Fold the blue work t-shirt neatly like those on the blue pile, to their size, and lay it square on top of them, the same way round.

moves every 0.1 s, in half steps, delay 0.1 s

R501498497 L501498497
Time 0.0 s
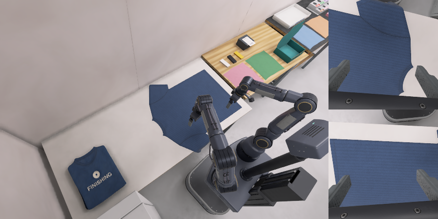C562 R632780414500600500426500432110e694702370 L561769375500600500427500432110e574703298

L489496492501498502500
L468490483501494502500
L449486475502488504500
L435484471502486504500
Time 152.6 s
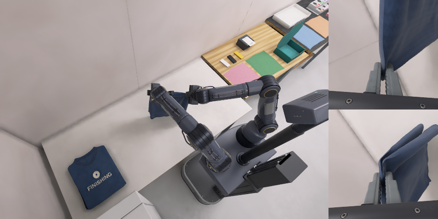C562 R545746410480580557498558418007e633681380 L489747411480580557498558418007e545683315

R466496509508482503500 L466496477508484503500
R463498508508482503500 L465498476508484503500
R463498506508484503500 L466498475506484503500
R463498503506484503500 L467498476506484503500
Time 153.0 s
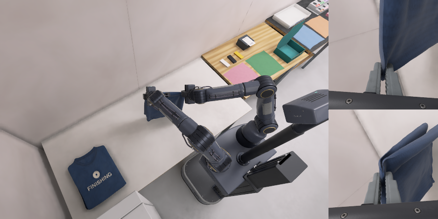C562 R537746412472576558507562422007e630683381 L481747406472576559507562422007e546683313

R463498503506484503500 L468496478506484503500
R463496503506486503500 L468496478506484503500
R465498502506486503500 L468496478506486503500
R465498502506488503500 L470498477505488502500
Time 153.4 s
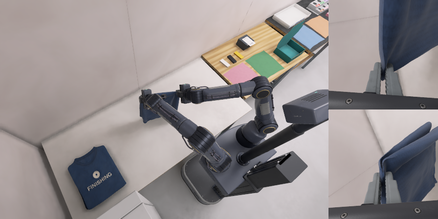C562 R529746413464573558515566426007e626685381 L473747402464573558514566426007e546682311

R467498502506488503500 L471498479505488502500
R468498499504488503500 L473496483505488502500
R470496500504490503500 L476496483504490503500
R470496500504490503500 L477496483504490503500
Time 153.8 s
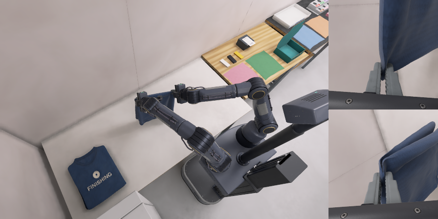C562 R521746413458571557520568430007e623688382 L467747398458570558520569430007e545683311

R474498498504490503500 L478498484504490503500
R478498498504492503500 L481498485504492503500
R488498499 L489498492
L498498496501498502500
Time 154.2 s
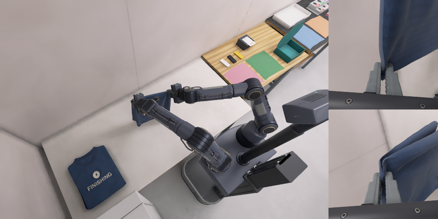C562 R515746413454569556523570433007e619690382 L461747394453568556523571433007e545683311

hold
hold
hold
hold
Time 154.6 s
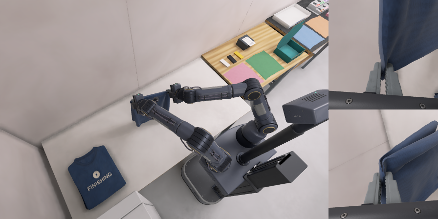C562 R514746413453568556523571433007e619690382 L461747394453568556523571434007e545683311

L504496500
hold
L504496500
hold
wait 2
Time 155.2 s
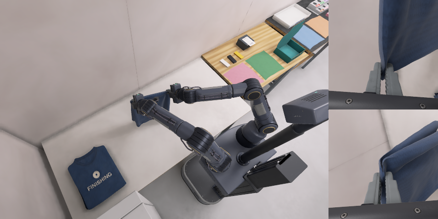C562 R514746413453568556523571433007e619690382 L461746394453568556523571434007e545683311

hold
B503503502
B508509505
L500498500 B515517508
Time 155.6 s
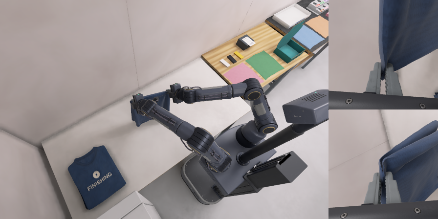C562 R513746413453568556523571433007e618690382 L460746394452568556523571434007e544683311

B522525512
B529532516
B535538520
B539543523
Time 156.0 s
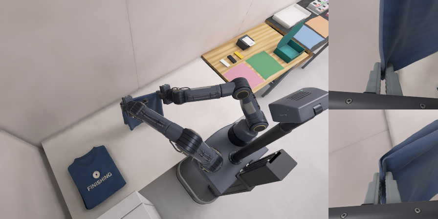C562 R495746410451568554526571434007e604690383 L443746389450568554526571435007e532683310

B543548525
B544551525
B546553526
B547554528
